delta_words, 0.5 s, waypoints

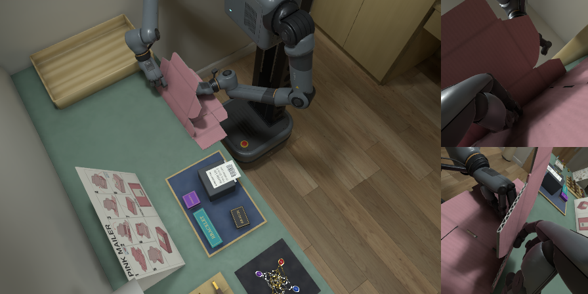R -296 1215 938, -9 99 14, 55 17 -82, 28, tips 17 16 107, 27 78 110, 6 44 75, -13 40 66. L -175 1271 877, -67 69 -29, 63 73 28, 0, tips 15 -50 120, 24 -53 126, 6 -54 126, -13 -51 121. Base. Camera 2063, -1 90 45, 100 1 0

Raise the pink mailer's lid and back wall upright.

R left 40 up 69 away 19 tipnear 2 cw 17 tipright 1 close 1t500500501i500499500m500500500r500500500 L left 1 down 11 near 2 tipright 1t502506502i500506498m500504497r500500499 B500500500
